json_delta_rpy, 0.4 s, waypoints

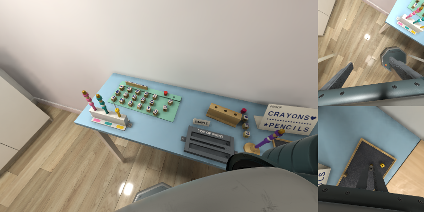R -74 -875 100, 0 -1 -100, -97 24 0, 17. L 423 456 390, 0 0 -100, 0 -100 0, 128. Base. Camera 120 -27 652, 57 -21 -80, -35 -94 0

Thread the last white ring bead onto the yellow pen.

{"right": {"position": {"x": 96.9, "y": 72.7, "z": 89.8}, "rotation": {"roll": 0.5, "pitch": 0.0, "yaw": 8.1}, "grip": 0.10}, "left": {"position": {"x": 0.5, "y": 0.3, "z": -0.4}, "rotation": {"roll": -0.1, "pitch": 0.0, "yaw": 0.0}}}
